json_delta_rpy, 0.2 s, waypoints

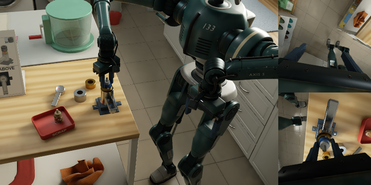R 423 -173 140, -1 -1 -100, 99 16 -1, 37. L 346 305 287, 0 0 -100, 0 -100 0, 110. Base. Camera 950 747 1023, -46 -59 -66, -82 56 7

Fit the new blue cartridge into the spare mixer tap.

{"right": {"position": {"x": -0.1, "y": 0.0, "z": -0.1}, "grip": 0.41}}
